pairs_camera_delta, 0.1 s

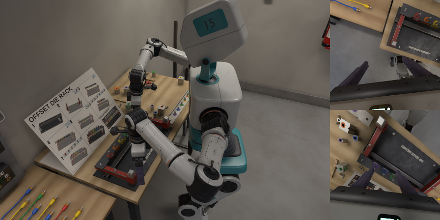R -152 42 1326, -9 76 64, 4 65 -76, 80. L -93 228 1006, 1 77 63, -6 -63 77, 128. Base. Camera 1004, -1 -77 -63

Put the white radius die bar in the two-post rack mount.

R: position x=+34 y=-29 z=+25 rotation rx=-0.5 ry=-7.9 rz=-11.7 | L: position x=+0 y=+0 z=+0 rotation rx=-0.1 ry=+0.0 rz=+0.0
